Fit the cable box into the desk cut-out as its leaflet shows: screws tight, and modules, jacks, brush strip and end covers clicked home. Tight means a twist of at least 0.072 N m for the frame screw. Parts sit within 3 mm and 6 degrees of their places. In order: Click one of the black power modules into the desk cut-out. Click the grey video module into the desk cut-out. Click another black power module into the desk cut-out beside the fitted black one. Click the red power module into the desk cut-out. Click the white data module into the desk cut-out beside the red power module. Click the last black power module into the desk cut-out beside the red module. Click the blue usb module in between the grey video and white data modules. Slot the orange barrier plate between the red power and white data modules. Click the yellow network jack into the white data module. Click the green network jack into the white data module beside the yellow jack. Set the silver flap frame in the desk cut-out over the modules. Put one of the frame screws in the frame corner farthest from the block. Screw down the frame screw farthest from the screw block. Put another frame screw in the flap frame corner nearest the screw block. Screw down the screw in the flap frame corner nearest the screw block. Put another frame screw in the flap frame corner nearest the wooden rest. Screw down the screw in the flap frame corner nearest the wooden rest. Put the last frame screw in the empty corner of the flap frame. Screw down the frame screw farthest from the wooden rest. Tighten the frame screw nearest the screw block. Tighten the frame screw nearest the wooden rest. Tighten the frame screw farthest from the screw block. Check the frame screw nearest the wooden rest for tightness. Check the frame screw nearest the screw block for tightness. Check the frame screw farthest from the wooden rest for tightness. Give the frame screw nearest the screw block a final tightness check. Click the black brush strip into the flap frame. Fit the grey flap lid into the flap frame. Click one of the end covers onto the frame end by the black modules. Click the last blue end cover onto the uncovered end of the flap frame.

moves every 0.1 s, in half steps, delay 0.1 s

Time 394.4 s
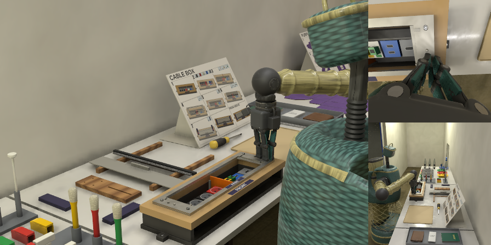C518 R559655642500600500593500536008e669616687

R509500499502606499500e516484492
R508500497502606499500e512486493
R507500496500602500500e512486493
R506500494500600500500e512482493
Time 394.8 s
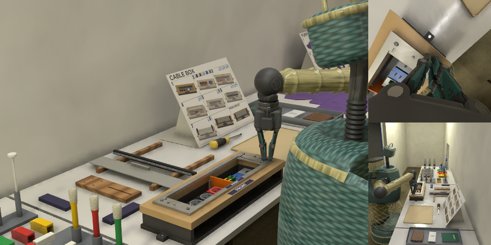C518 R560655642500600500595500467008e671614685

R506500494502600499500e507482493
R505500492502600499500e507482493
R503500493500600500500e505482492
R502500492500600500500
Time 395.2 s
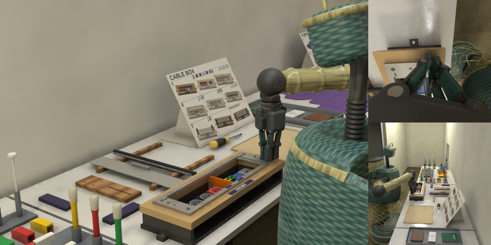C518 R562655640500600500546500411008e673610684

R500500493500592500500
R498500494500576500500
R498500494500556500500e496492498
R498500497502540499500
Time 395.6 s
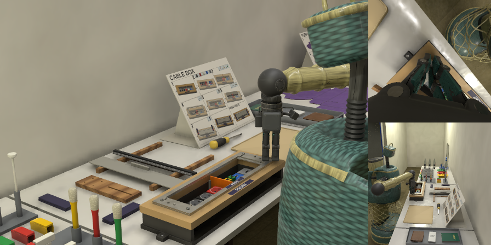C518 R562655638500600500476500403007e674605682

R499500498499524498500
R499500498500510500500
hold
hold
